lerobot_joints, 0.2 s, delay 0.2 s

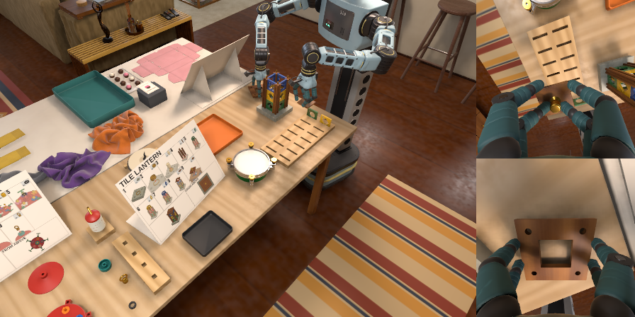R joints 66 38 -92 91 -110 73 -18, 470 -155 26, 1 1 -100, -27 -96 -1, 103, tips 19 -59 131, 19 60 132, -19 60 132, -19 -59 132. L joints 89 48 -78 78 -93 100 -64, 552 303 271, 0 0 -100, -6 -100 0, 33, tips 19 25 131, 19 -25 131, -19 -14 129, -19 14 129. Torso joints 749. Base. Camera 1403 1185 1157, -35 -60 -72, -86 51 -1
{"right_j1.pos": 66.2, "right_j2.pos": 38.0, "right_j3.pos": -92.5, "right_j4.pos": 91.3, "right_j5.pos": -110.0, "right_j6.pos": 73.1, "right_j7.pos": -17.5, "right_grip.pos": 92, "right_thumb_x.pos": 18.6, "right_thumb_y.pos": -59.2, "right_thumb_z.pos": 131.3, "right_index_x.pos": 18.6, "right_index_y.pos": 59.6, "right_index_z.pos": 131.5, "right_middle_x.pos": -18.6, "right_middle_y.pos": 59.6, "right_middle_z.pos": 131.5, "right_ring_x.pos": -18.6, "right_ring_y.pos": -59.3, "right_ring_z.pos": 131.8, "left_j1.pos": 89.0, "left_j2.pos": 48.4, "left_j3.pos": -78.4, "left_j4.pos": 77.8, "left_j5.pos": -93.1, "left_j6.pos": 100.4, "left_j7.pos": -64.2, "left_grip.pos": 30, "left_thumb_x.pos": 18.6, "left_thumb_y.pos": 24.8, "left_thumb_z.pos": 131.4, "left_index_x.pos": 18.6, "left_index_y.pos": -24.6, "left_index_z.pos": 131.0, "left_middle_x.pos": -18.6, "left_middle_y.pos": -14.4, "left_middle_z.pos": 128.9, "left_ring_x.pos": -18.6, "left_ring_y.pos": 14.1, "left_ring_z.pos": 129.1, "t1.pos": 748.9, "forward.pos": 0.0, "left.pos": 0.0, "turn_left.pos": 0.0}

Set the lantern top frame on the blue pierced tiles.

{"right_j1.pos": 76.0, "right_j2.pos": 41.2, "right_j3.pos": -87.2, "right_j4.pos": 100.3, "right_j5.pos": -101.9, "right_j6.pos": 85.4, "right_j7.pos": -22.3, "right_grip.pos": 78, "right_thumb_x.pos": 18.6, "right_thumb_y.pos": -44.3, "right_thumb_z.pos": 133.8, "right_index_x.pos": 18.6, "right_index_y.pos": 37.4, "right_index_z.pos": 134.9, "right_middle_x.pos": -18.6, "right_middle_y.pos": 36.4, "right_middle_z.pos": 134.9, "right_ring_x.pos": -18.6, "right_ring_y.pos": -37.4, "right_ring_z.pos": 135.1, "left_j1.pos": 89.0, "left_j2.pos": 48.4, "left_j3.pos": -78.4, "left_j4.pos": 77.8, "left_j5.pos": -93.1, "left_j6.pos": 100.4, "left_j7.pos": -64.2, "left_grip.pos": 30, "left_thumb_x.pos": 18.6, "left_thumb_y.pos": 24.8, "left_thumb_z.pos": 131.4, "left_index_x.pos": 18.6, "left_index_y.pos": -24.9, "left_index_z.pos": 131.0, "left_middle_x.pos": -18.6, "left_middle_y.pos": 2.1, "left_middle_z.pos": 121.2, "left_ring_x.pos": -18.6, "left_ring_y.pos": -2.4, "left_ring_z.pos": 121.3, "t1.pos": 748.9, "forward.pos": 0.0, "left.pos": -0.1, "turn_left.pos": 0.0}
